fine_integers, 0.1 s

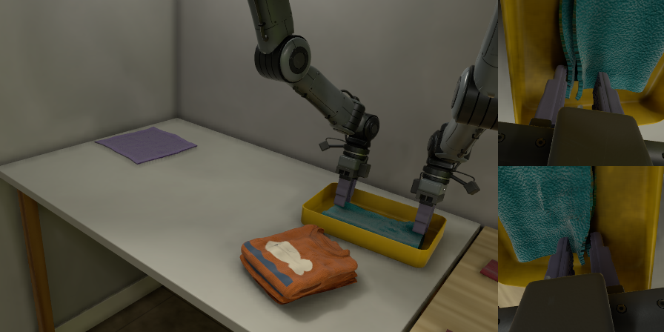R 369 -115 33, -29 0 -96, 96 -1 -29, 22. L 371 97 33, -29 0 -96, -96 0 29, 32. Base. Camera -715 -302 612, 77 50 -40, 57 -82 6
36921,-11511,3273,-20683,-20519,3102,2205,37103,9699,3283,20595,-20666,-3096,3168,0,0,0

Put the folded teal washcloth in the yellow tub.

37458,-11479,3386,-20910,-20742,2729,3405,37473,9821,3393,20792,-20853,-2826,3158,5,7,2
